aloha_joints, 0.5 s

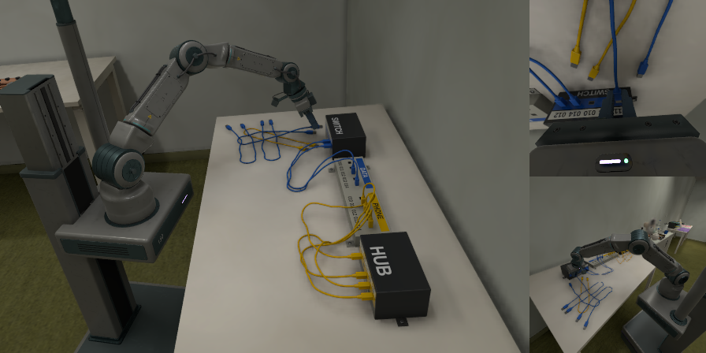R joints -65 51 -28 70 9 43 32, 556 506 65, 40 8 -91, -22 98 -1, 13. Torso joints 408. Base. Camera 747 -989 816, -22 81 -54, 98 21 -8
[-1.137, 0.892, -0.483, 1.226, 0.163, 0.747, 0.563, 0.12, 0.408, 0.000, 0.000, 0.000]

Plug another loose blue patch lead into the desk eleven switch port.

[-1.142, 0.911, -0.488, 1.231, 0.163, 0.721, 0.579, 0.00, 0.408, 0.000, 0.000, 0.000]
